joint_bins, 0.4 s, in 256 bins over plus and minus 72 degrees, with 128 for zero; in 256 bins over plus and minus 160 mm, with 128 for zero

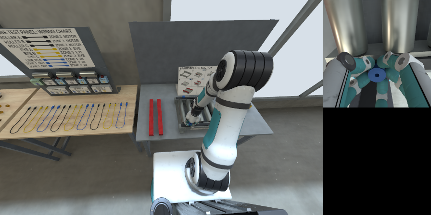R joints 12 26 132 0 21 136, 428 -77 100, 0 0 -100, -85 -52 0, 24, tips 0 -19 147, 16 -9 147, 16 11 147, -4 21 147, -21 -1 147. Torso joints 768. Base. Camera 16 182 886, 60 -3 -80, -6 -100 0

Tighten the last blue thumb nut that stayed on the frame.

121 120 126 128 138 123 53 128 123 128 135 127 128 131 133 128 124 132 128 123 125 128 128 128 128 128
